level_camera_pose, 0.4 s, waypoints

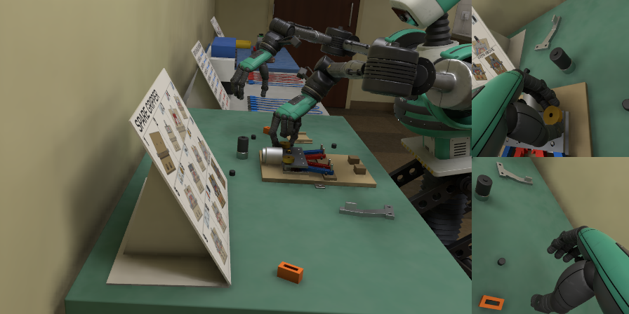R 68 318 1439, 0 100 1, -86 1 -50, 67, tips 15 6 125, 21 88 126, 4 88 126, -12 88 122, -28 90 109. L 154 393 1204, 0 100 0, 91 0 41, 24, tips 15 -28 125, 24 -65 126, 7 -68 126, -10 -40 66, -22 -39 59. Base. Camera 446, 2 35 94, 100 -5 0
R517580610500600501414501450067t500500500i500500500m500500500r500500500l500500500 L538598551500600500591500541024t500500500i500500500m500500500r500500500l500500500 B500500500

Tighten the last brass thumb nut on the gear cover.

R517580610501600501413501451066t500501500i500499500 L539598551501600501598499519006t502478492i498512496m499514494r500500496l501499497
